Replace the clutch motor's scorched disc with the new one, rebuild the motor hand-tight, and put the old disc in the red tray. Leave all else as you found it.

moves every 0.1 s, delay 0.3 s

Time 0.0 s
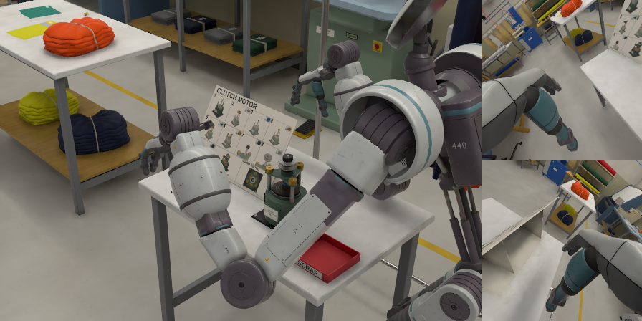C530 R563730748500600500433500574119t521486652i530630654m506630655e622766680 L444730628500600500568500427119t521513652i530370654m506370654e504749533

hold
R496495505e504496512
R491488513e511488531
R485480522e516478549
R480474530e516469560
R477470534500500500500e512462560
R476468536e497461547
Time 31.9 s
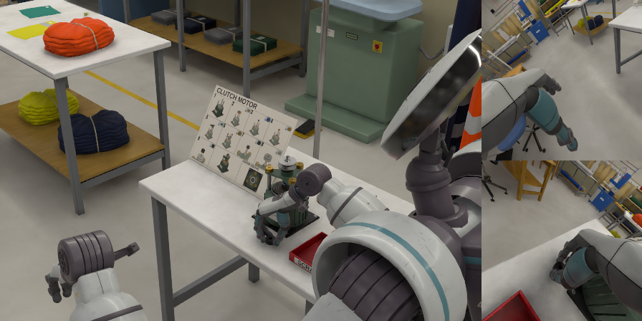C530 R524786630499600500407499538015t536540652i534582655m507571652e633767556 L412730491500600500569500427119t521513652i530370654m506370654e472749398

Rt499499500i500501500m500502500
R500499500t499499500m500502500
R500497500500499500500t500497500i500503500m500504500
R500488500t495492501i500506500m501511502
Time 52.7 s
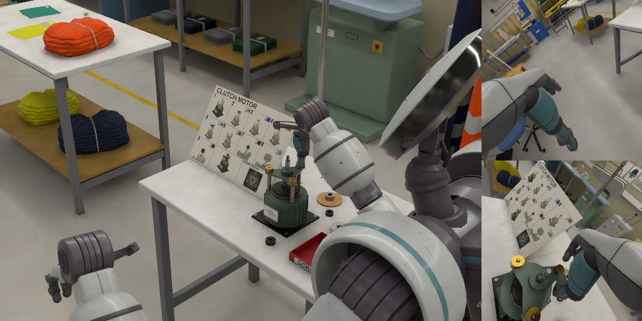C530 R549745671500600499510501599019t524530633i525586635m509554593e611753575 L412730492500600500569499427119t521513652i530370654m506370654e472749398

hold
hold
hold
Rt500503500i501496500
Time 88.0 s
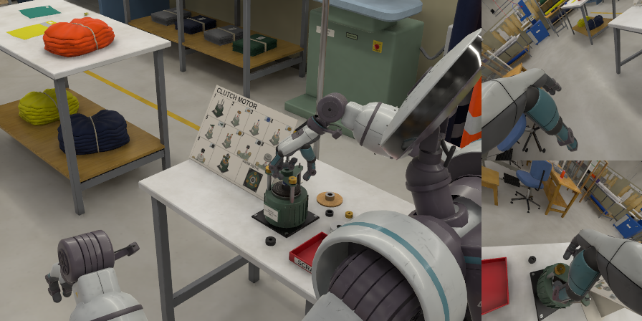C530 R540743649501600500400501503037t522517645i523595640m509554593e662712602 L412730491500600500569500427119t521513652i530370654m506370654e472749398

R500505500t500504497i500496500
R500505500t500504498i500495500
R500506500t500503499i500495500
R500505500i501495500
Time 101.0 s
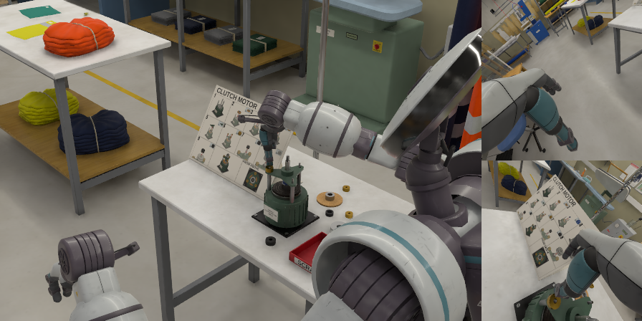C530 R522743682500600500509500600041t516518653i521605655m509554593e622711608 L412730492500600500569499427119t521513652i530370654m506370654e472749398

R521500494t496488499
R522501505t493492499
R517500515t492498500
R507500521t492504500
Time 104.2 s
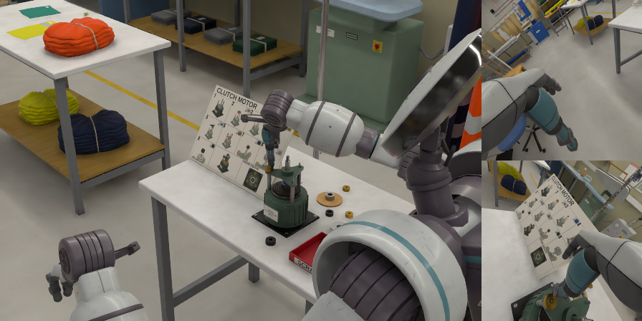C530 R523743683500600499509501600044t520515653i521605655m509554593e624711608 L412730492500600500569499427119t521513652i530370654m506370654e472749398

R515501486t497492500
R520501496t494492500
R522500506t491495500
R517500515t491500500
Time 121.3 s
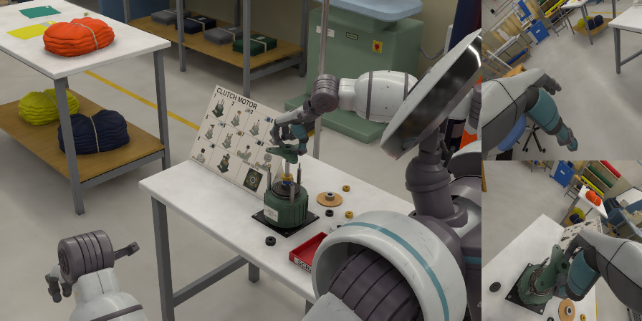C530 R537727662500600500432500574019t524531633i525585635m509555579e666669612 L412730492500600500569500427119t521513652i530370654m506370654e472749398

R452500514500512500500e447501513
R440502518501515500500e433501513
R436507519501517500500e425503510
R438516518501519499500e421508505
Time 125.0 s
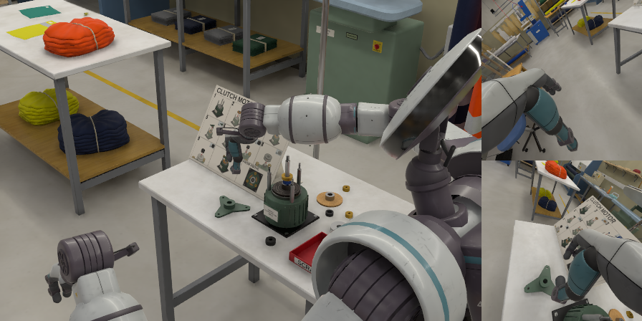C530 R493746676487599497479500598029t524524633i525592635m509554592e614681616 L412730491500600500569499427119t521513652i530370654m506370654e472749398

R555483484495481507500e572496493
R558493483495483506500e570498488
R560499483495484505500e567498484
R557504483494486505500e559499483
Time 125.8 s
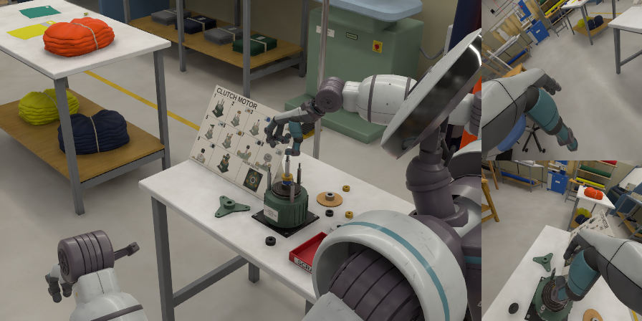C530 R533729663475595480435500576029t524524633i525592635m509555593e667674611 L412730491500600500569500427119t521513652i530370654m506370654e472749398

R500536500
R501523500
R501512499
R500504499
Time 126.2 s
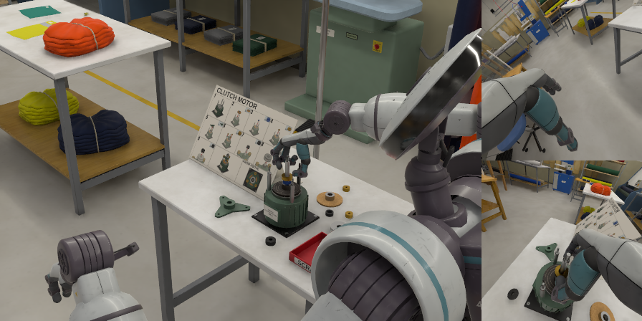C530 R536748662475594477432500574029t524524633i525592635m509555593e671679609 L411730492500600500569499427119t521513652i530370654m506370654e472749398

hold
R500501500
hold
hold
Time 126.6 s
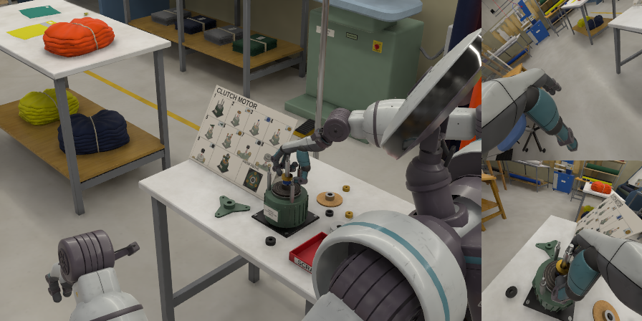C530 R536753662475594477433500574029t524524633i525592635m509555593e671681609 L412730492500600500569500427119t521513652i530370654m506370654e472749398

Rt500503500i500497500
Rt500505500i500495500
hold
Rt500504500i501496500
Ri501496501
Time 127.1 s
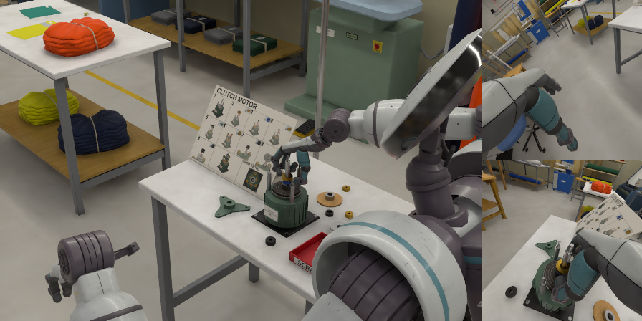C530 R536753662475594477433500574028t524525633i525591635m509555593e671681609 L412730492500600500569500427119t521513652i530370654m506370654e472749398

Rt500502501i501496501
Rt500502500i500495500
Rt500500499i500498499
Rt500506498i500494497m500500497
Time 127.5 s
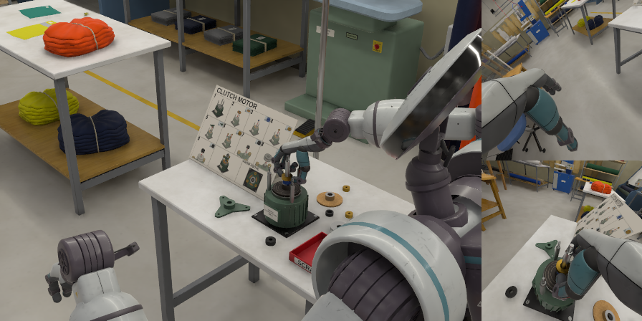C530 R536753662475594477433500574020t524530633i526586635m509555593e671681609 L412730492500600500569500427119t521513652i530370654m506370654e472749398

Rt501511496i502489495m500499496
R500496500t501512496i502488495
R500489500t501513496i502487495m500500496
R500481500m500500496
R500473500t501509498i502490497m500500496
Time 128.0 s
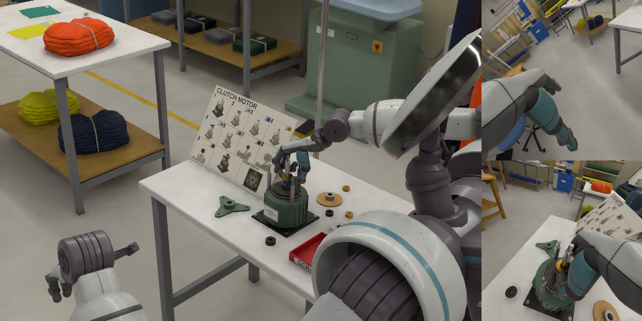C530 R536753662475594477433500574016t524532633i526583635m509554590e671681609 L412730492500600500569500427119t521513652i530370654m506370654e472749398

R500468500t501509497i502489496m500500496
R500467500t501511496i502487495m500500496
R500470500t501513495i502486494m500500496e501489501
R499470500m500500497e501488501
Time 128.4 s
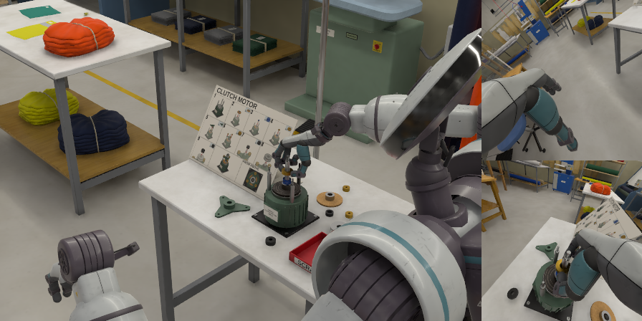C530 R536746662475594477433500574015t524533633i526582635m509554586e672679608 L412730492500600500569500427119t521513652i530370654m506370654e472749398

R500477500m500501497
R500488500
hold
hold
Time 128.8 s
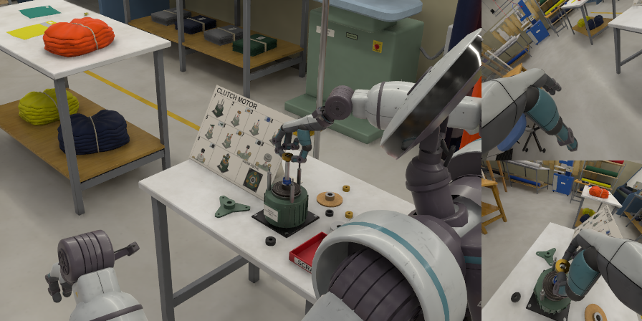C530 R536733662475594477433500574015t525533633i526582635m509554581e673674608 L412730492500600500569500427119t521513652i530370654m506370654e472749398

hold
R514498503
R529496507
R547496511
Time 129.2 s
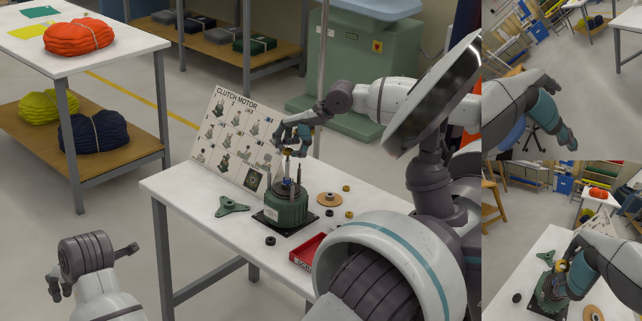C530 R536730662475594477433500574015t525533633i526582635m509555579e673674608 L412730492500600500569500427119t521513652i530370654m506370654e472749398

R556498513
R561501514
R561502514
R560507514
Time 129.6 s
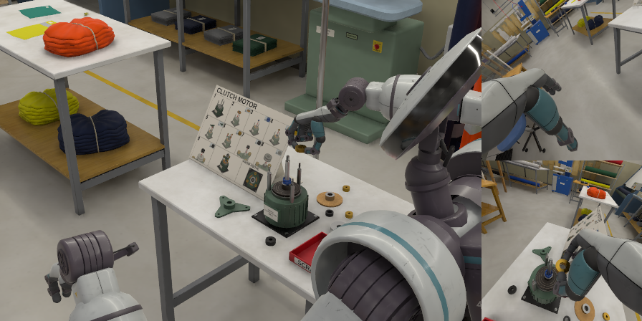C530 R550729665475594477433500574015t524533633i526582635m509555579e681672605 L411730492500600500569500427119t521513652i530370654m506370654e472749398

R559510514
R557518514499499500500
R554525513
R546537511
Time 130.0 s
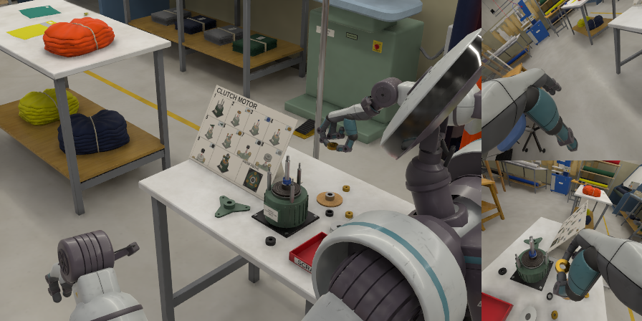C530 R575731671475594478433500574015t524533633i526582635m509555579e696670596 L412730492500600500569500427119t521513652i530370654m506370654e472749398

R537546509
R524554506
R512559503
R504563501e487513509
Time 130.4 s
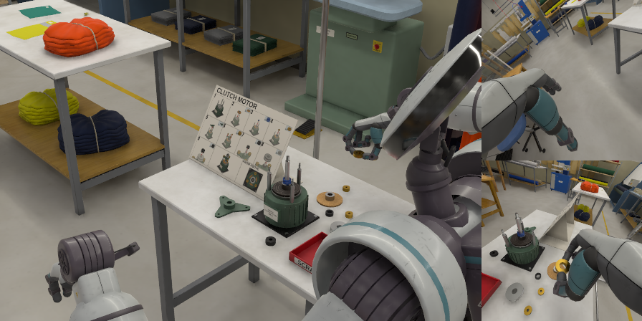C530 R597743676475594477432500573015t524533633i526582635m509555579e704668590 L412730491500600500569500427119t521513652i530370654m506370654e472749398

R501562500
R500556500
R501552498
R500538499
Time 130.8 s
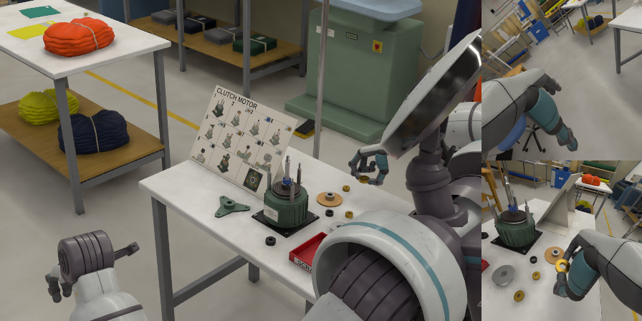C530 R602768678475594476432500573015t524533633i526582635m509555579e702672592 L412730492500600500569500427119t521513652i530370654m506370654e472749398

R500524500
R500515501
R500512500t501508497i502490496m500501499
R500507499t500504498i501494498
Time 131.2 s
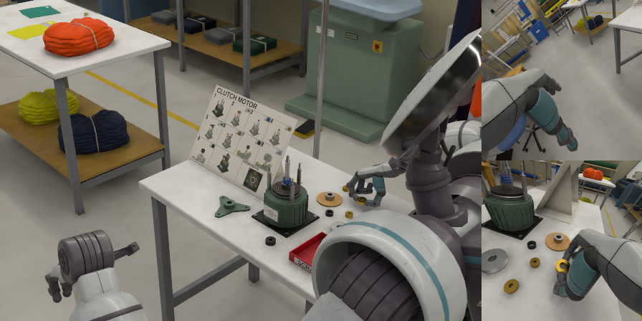C530 R602787677475594476432501573015t524533633i526582635m509555579e696680595 L412730492500600500569500427119t521513652i530370654m506370654e472749398

Rt500505498i501493498
Rt500506498i501492498
R500504500t500508497i502490497m500500501
Rt500509497i502489497
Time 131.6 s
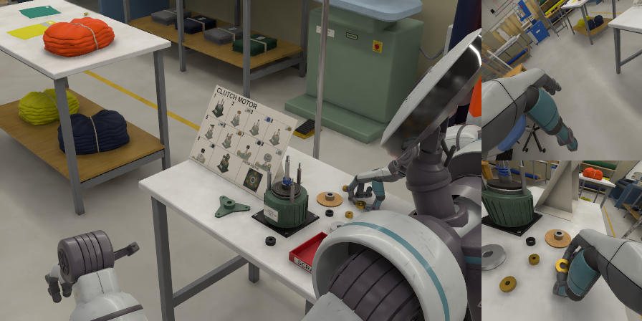C530 R602790678475594477432500574016t525533633i526583635m509556578e694683596 L412730491500600500569500427119t521513652i530370654m506370654e472749398

Rt500511496i502487496
Rt500512496i502486495
Rt500508497i501490497
R500501499t500502499i500497499
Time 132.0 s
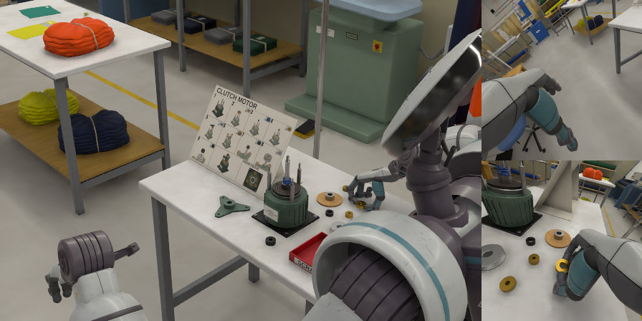C530 R602790678475594477432500574015t525533633i526582635m509556579e694683596 L412730491500600500569500427119t521513652i530370654m506370654e472749398

R500499499499499500500t500499500i500501500
R500499500
R500500500500500500500t500499500i501500500
Rt500499500i500501500
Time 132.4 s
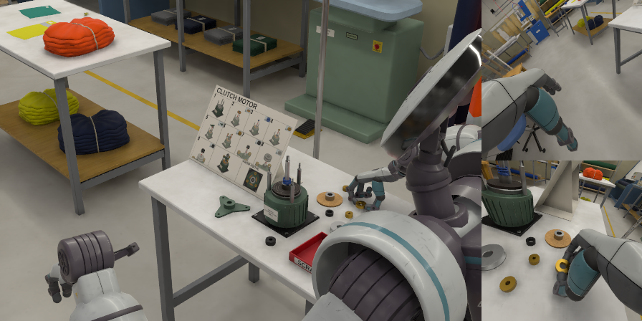C530 R602790677475594477432500573016t525533633i526583635m509556579e694683596 L412730491500600500569500427119t521513652i530370654m506370654e472749398

R500497500t500496500i500503500
R500488500t500492500i499508500m500499505
R501477500i499507500m500498509
R501464500t500496500m500498509
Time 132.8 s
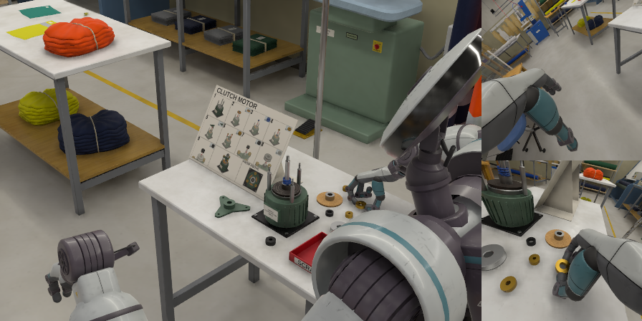C530 R602790677475594477432500573019t525531633i526585635m509556579e694682596 L412730491500600500569500427119t521513652i530370654m506370654e472749398

R500454500m500500507
R500447500m500500505
R499445500
R500445501m500500502
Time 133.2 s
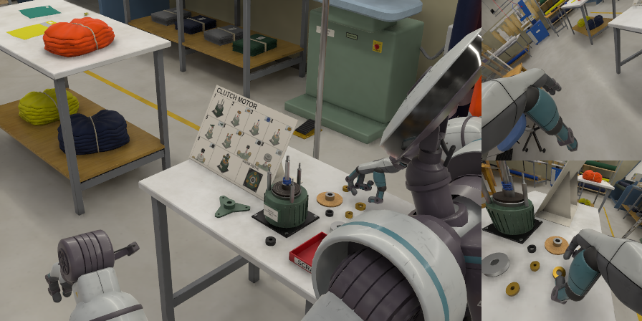C530 R602779678475594477432500573029t525524633i525592635m509554588e697678594 L412730492500600500569500427119t521513652i530370654m506370654e472749398

R500448501
R500457501
R500470500m500500501
R500484500499501500500
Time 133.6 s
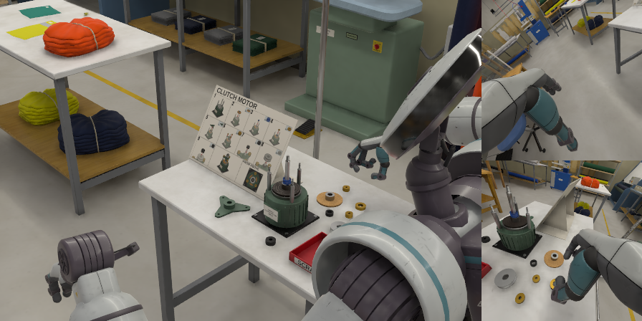C530 R602756678475594477432500573029t525524633i525592635m509554592e703671591 L412730491500600500569500427119t521513652i530370654m506370654e472749398

hold
R499500500500500500500
hold
Ri500500501
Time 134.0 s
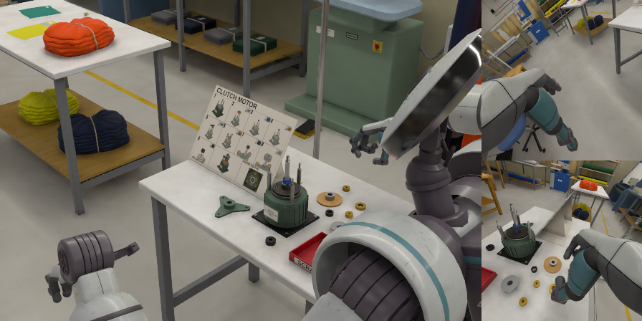C530 R602745677475594477433500574029t525524633i525592635m509554593e706667589 L412730491500600500569500427119t521513652i530370654m506370654e472749398

Rt500498506i499505508
Rt500488516i497517517
Rt500474519i497529516
Rt500468512i498528508
Rt498477504i500515502
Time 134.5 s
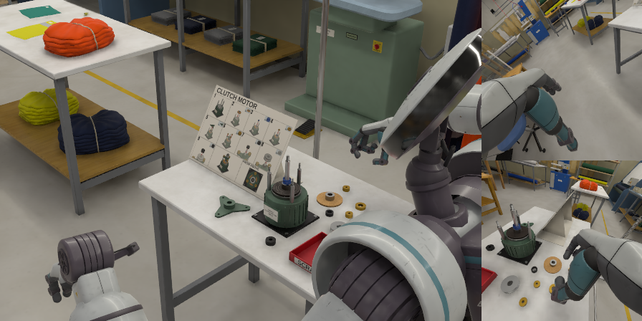C530 R602745677475594477432500574032t525522637i524596641m509554593e706667589 L412730492500600500569500427119t521513652i530370654m506370654e472749398

Rt497489499i500507499
Rt497496499
hold
hold
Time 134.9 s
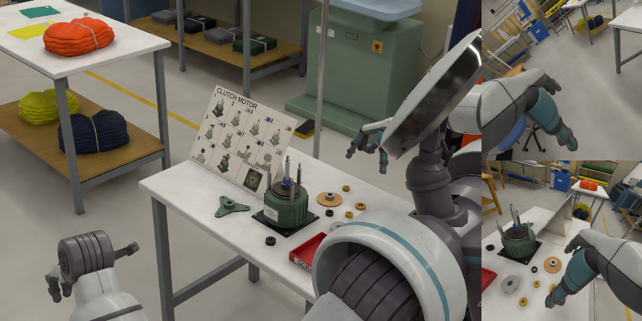C530 R602745677475594477432500574082t524489653i521628653m509554593e706667589 L412730492500600500569500427119t521513652i530370654m506370654e472749398

R500490500t500503501i500498501
R499479500t500507501i500494501
R493468499t500510501i500491501
R484465496t500511500i500490500
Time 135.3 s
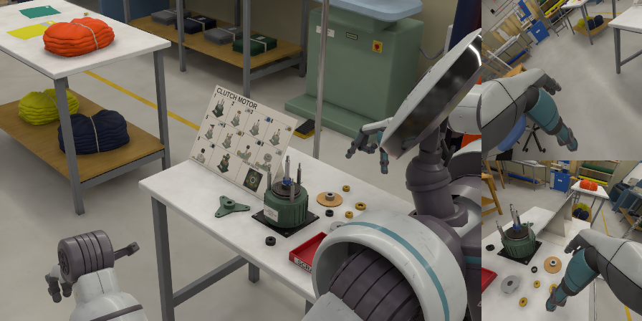C530 R602745677475594477432500574084t521487652i521628653m509554593e706667589 L412730492500600500569500427119t521513652i530370654m506370654e472749398

R472467494t500510500i500491500
R461473492t500510500i500490500
R453480490t500511500i500490500
R449487489t500511500i500489500
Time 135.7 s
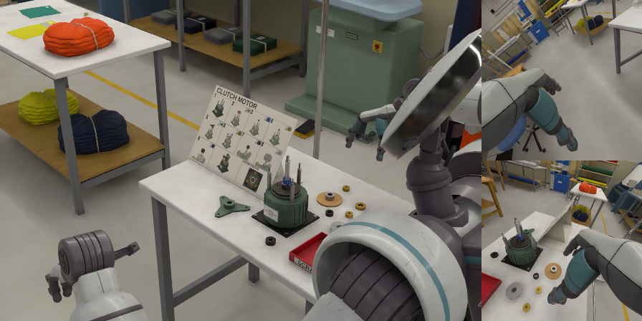C530 R598731676475594477433500574065t521499653i521616654m509554593e707666588 L412730491500600500569500427119t521513652i530370654m506370654e472749398

R447492488t500511500i500490500
R446495488t500510500i500489500e472508519
R446498488t500510500i500489500
R446499488t500509500i500495500
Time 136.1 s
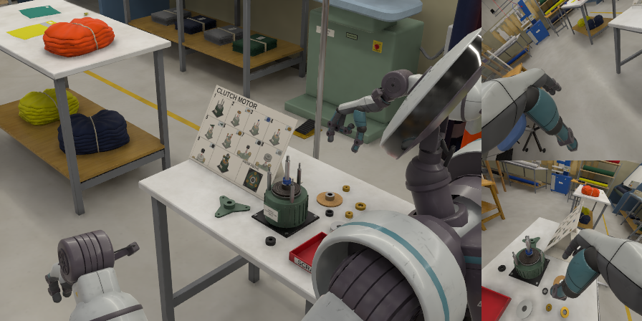C530 R578724672475594477432500574046t521512653i521603654m509554593e700669594 L412730492500600500569499427119t521513652i530370654m506370654e472749398

R447502487t500502500i500495500
R449504488t500502500i500497500
R454511490501500500500t500500499i500498500
R463519492t501509499i501492499m500500498
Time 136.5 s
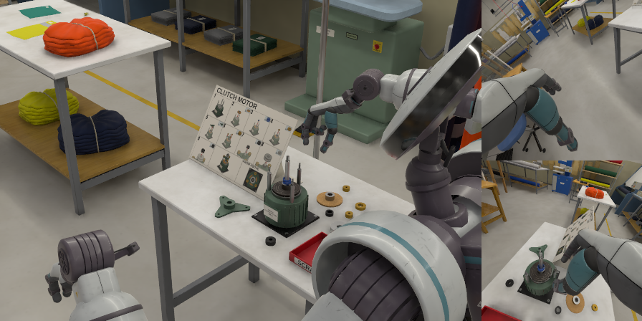C530 R555723667475594476432501574029t521524653i522593654m509554593e687673602 L412730492500600500569499427119t521513652i530370654m506370654e472749398

R478534495t500502500i500499500m499500500e484510505
R492545498t501505500i501495500m500500499e493510501
R500546499t500498501i500503501m500500501
R502540500
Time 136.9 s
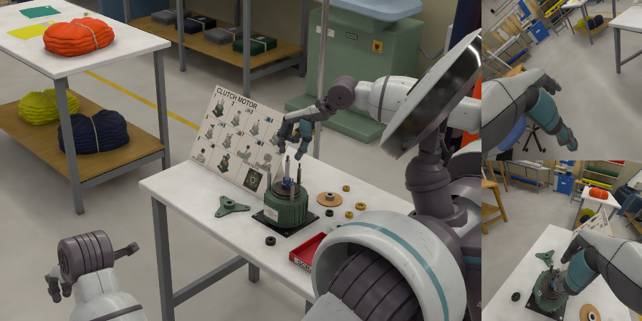C530 R537729663475594477432500573022t522528653i522587654m509554592e674678608 L411730491500600500569499427119t521513652i530370654m506370654e472749398

R501530500i499503500
R500521500
R500511499
hold
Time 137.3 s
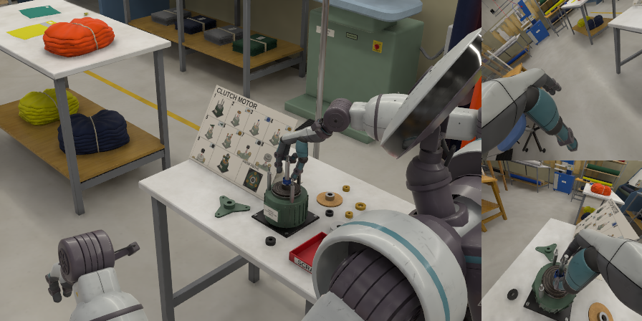C530 R536747663475594477432500573024t522527654i523589655m509554593e671683608 L412730492500600500569500427119t521513652i530370654m506370654e472749398

hold
hold
hold
hold
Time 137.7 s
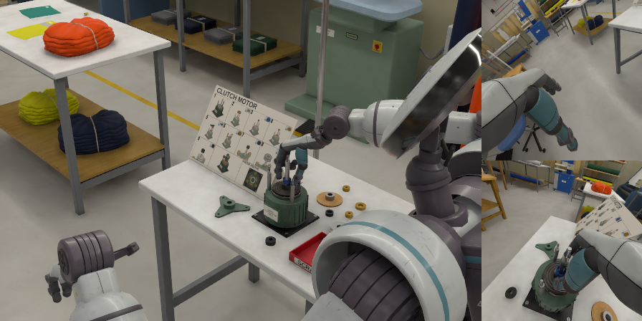C530 R536751663475594477432500574024t522527654i522590655m509554593e671685608 L412730492500600500569500427119t521513652i530370654m506370654e472749398

hold
hold
hold
hold
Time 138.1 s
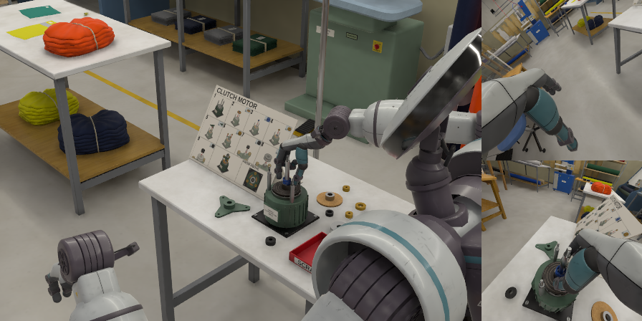C530 R536751663475594477432500574025t522527654i522590655m509554593e671685608 L412730492500600500569500427119t521513652i530370654m506370654e472749398

hold
hold
hold
hold
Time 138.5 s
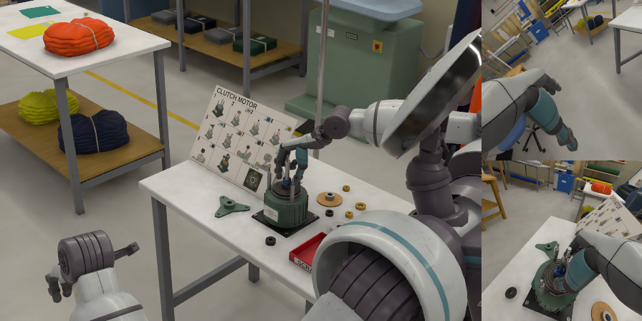C530 R536751663475594477432500574025t522527654i522590655m509554593e671685608 L412730492500600500569500427119t521513652i530370654m506370654e472749398

hold
Rt500505500i500497500
Rt500507500i501495500
hold
